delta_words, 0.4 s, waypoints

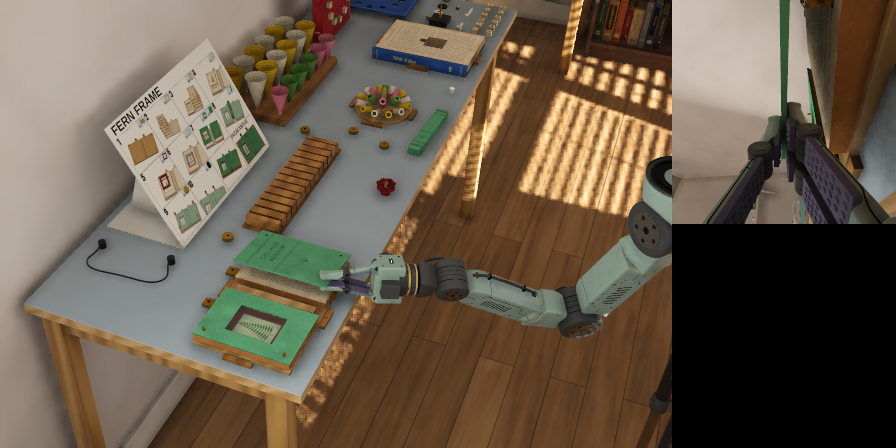R 1 1159 1250, -99 -8 -9, -7 98 -17, 2. Base. Camera 1220, 1 63 77, 100 -1 0

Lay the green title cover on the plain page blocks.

R down 4 tipaway 0 close 2 B499501500
